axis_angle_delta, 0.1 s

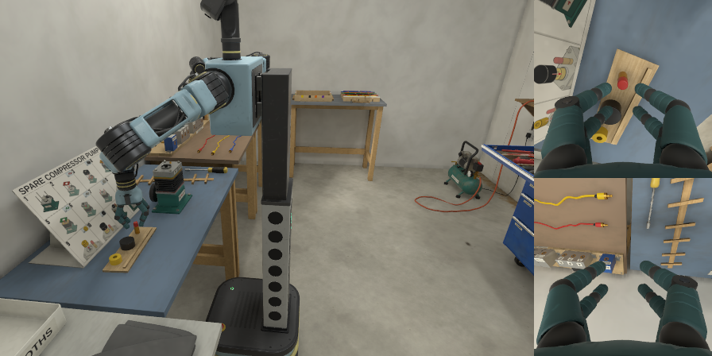R 369 -410 326, 32 -19 -93, 2 98 -19, 44, tips 19 -30 131, 19 30 131, -19 30 131, -19 -30 131. L 375 233 70, 0 0 -100, -91 -41 0, 29, tips 18 23 131, 19 -23 131, -19 -23 131, -19 22 131. Base. Camera -204 1111 667, 11 -90 -42, -99 -12 0

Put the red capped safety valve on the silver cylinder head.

right position: 0.0 0.0 0.0; gripper: 4.4; thumb: 0.0 -0.1 0.0; index: 0.0 0.0 0.0; middle: 0.0 0.0 0.0; ring: 0.0 0.0 0.0
left position: 0.1 0.1 -1.0; gripper: 3.0; thumb: 0.0 0.0 0.0; index: 0.0 -0.1 0.0; middle: 0.0 0.0 0.0; ring: 0.0 0.0 0.0
base: 0.0 0.0 0.0
